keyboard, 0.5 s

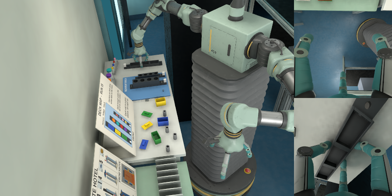R -162 1116 1614, 0 100 0, -3 0 100, 58, tips 0 -39 147, 31 19 146, -30 19 147. L 217 865 572, 0 100 0, -58 0 82, 142, tips 0 82 147, 71 -41 147, -71 -41 147. Base. Camera 1136, -7 67 74, 99 11 0

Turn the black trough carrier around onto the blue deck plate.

R> r17 s2 q1 x27 thumb 0 10 -3 index -11 -6 -4 middle 11 -7 -4
